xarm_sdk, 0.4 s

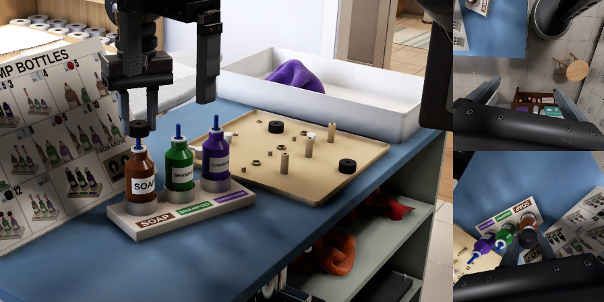R 601 10 187, 0 0 -100, 74 67 0, 35. L 389 360 404, 0 0 -100, -91 42 0, 110. Base. Camera 80 1046 650, 30 -86 -40, -94 -34 3
right.set_servo_cartesian([601.3, 10.4, 187.4, -179.8, -0.1, 132.3])
right.set_gripper_position(269)
left.set_servo_cartesian([389.0, 360.2, 404.2, -179.8, 0.1, -115.0])
left.set_gripper_position(850)
base.move(0.0, 0.0, 0.0)

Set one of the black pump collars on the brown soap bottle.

right.set_servo_cartesian([601.5, 9.2, 179.2, -180.1, -0.1, 132.1])
right.set_gripper_position(2)
left.set_servo_cartesian([388.9, 359.2, 404.5, -179.8, 0.1, -115.0])
